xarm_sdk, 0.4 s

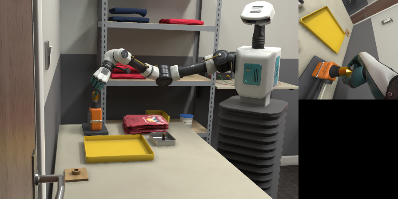R 512 -672 200, 23 -38 -90, 85 52 0, 17, tips 15 24 124, 15 68 125, 6 43 69, -10 41 61, -21 40 55. Base. Camera 1871 410 539, -85 -48 -20, -50 86 4
arm.set_servo_cartesian([512.0, -671.6, 200.2, 179.9, 26.5, 121.3])
arm.set_gripper_position(150)
arm.move_thumb(15.0, 23.8, 124.1)
arm.move_index(14.7, 68.1, 124.9)
arm.move_middle(6.1, 43.4, 69.1)
arm.move_ring(-9.6, 40.5, 61.3)
arm.move_little(-20.7, 39.7, 55.3)
base.move(0.0, 0.0, 0.0)

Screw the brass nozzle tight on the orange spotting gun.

arm.set_servo_cartesian([513.3, -673.0, 200.5, 179.9, 16.6, 81.9])
arm.set_gripper_position(20)
arm.move_thumb(16.3, 39.7, 120.4)
arm.move_index(17.2, 51.7, 120.3)
arm.move_middle(6.1, 43.3, 64.6)
arm.move_ring(-9.6, 40.5, 58.4)
arm.move_little(-20.8, 40.3, 52.3)
base.move(-0.1, -0.1, 0.0)
